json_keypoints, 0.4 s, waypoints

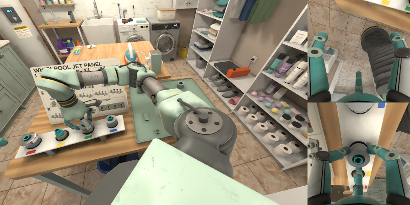R 492 -180 95, 0 0 -100, -34 94 0, 44, tips 0 -30 146, 27 14 146, -26 15 146. L 483 89 262, 0 0 -100, 0 -100 0, 142, tips 0 82 147, 71 -41 147, -71 -41 147. Base. Head -59 45. Camera 67 -70 557, 36 -61 -71, -86 -51 0
{"right": {"points": [491.0, -180.5, 215.3, 502.5, -210.4, 95.4, 480.6, -150.3, 95.3], "thumb": [0.0, -30.3, 145.7], "index": [26.5, 14.2, 145.9], "middle": [-25.5, 14.9, 145.5]}, "left": {"points": [483.1, 88.8, 381.5, 483.0, 7.8, 261.5, 482.9, 169.9, 261.6], "thumb": [0.0, 82.0, 146.6], "index": [71.1, -41.0, 146.5], "middle": [-71.1, -41.0, 146.5]}, "base": [0.0, 0.0, 0.000], "head": [-1.034, 0.785]}

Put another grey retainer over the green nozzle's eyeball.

{"right": {"points": [491.6, -180.7, 211.8, 476.7, -200.4, 91.8, 507.4, -161.9, 91.8], "thumb": [0.0, -23.9, 143.7], "index": [18.0, 9.1, 143.4], "middle": [-18.0, 9.4, 143.0]}, "left": {"points": [483.2, 88.4, 381.3, 483.1, 7.7, 261.1, 482.9, 169.8, 261.5]}, "base": [-0.1, -0.1, 0.000]}
